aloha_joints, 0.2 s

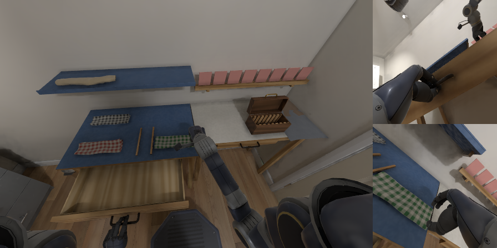R joints 6 7 -32 109 -17 -66 24, 496 -80 873, 25 1 -97, 97 4 25, 41, tips 15 19 124, 23 74 126, 6 74 125, -10 40 66, -22 39 60. L joints -4 -32 20 39 -8 106 13, 186 267 725, 97 0 -26, -26 0 -97, 0, tips 15 -45 122, 24 -48 125, 5 -45 122, -10 -43 56, -22 -42 51. Torso joints 584. Base. Head -6 49. Camera 110 -7 1443, 66 -7 -75, -10 -100 0
[-0.065, -0.556, 0.346, 0.676, -0.145, 1.842, 0.218, 0.00, 0.015, -0.045, 0.122, 0.024, -0.048, 0.125, 0.005, -0.045, 0.122, -0.010, -0.043, 0.056, -0.022, -0.042, 0.051, 0.108, 0.115, -0.553, 1.895, -0.302, -1.160, 0.427, 0.42, 0.015, 0.019, 0.124, 0.023, 0.074, 0.126, 0.006, 0.074, 0.125, -0.010, 0.040, 0.066, -0.022, 0.039, 0.060, 0.584, 0.000, 0.000, 0.000, -0.099, 0.850]

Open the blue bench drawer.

[-0.065, -0.571, 0.347, 0.661, -0.143, 1.868, 0.218, 0.00, 0.019, -0.071, 0.109, 0.018, -0.032, 0.116, 0.005, -0.037, 0.116, -0.010, -0.044, 0.056, -0.021, -0.042, 0.051, 0.108, 0.113, -0.553, 1.896, -0.302, -1.159, 0.427, 0.43, 0.015, 0.019, 0.125, 0.024, 0.075, 0.126, 0.006, 0.075, 0.125, -0.010, 0.041, 0.065, -0.021, 0.040, 0.059, 0.584, 0.000, 0.000, 0.000, -0.101, 0.850]
